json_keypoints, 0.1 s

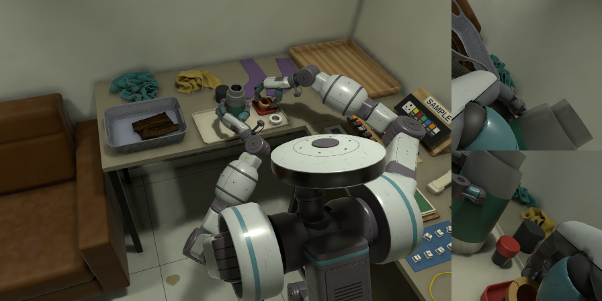R 903 -186 858, 17 19 -97, 64 72 25, 51, tips 21 21 153, 30 93 155, 6 92 154. L 845 -19 919, 92 -40 0, -40 -92 -2, 78, tips 26 -10 154, 31 -109 155, 6 -108 154. Base. Camera -271 370 1890, 65 -20 -73, -28 -96 2
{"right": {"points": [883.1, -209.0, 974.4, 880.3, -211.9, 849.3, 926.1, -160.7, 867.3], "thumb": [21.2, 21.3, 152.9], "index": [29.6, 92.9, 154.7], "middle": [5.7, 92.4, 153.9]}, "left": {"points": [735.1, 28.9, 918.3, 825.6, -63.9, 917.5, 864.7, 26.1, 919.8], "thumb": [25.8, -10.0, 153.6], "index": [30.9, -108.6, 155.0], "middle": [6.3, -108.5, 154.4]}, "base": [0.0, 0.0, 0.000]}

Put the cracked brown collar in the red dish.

{"right": {"points": [884.2, -208.5, 959.9, 886.3, -206.2, 836.7, 922.4, -165.7, 850.8], "thumb": [22.2, 34.5, 151.2], "index": [29.3, 83.8, 153.4], "middle": [6.0, 87.7, 152.9]}, "left": {"points": [736.4, 28.6, 912.2, 830.0, -57.4, 911.0, 863.1, 19.1, 911.7], "thumb": [25.6, -60.0, 142.7], "index": [29.3, -76.3, 151.4], "middle": [5.8, -90.0, 151.5]}, "base": [0.1, 0.2, 0.000]}
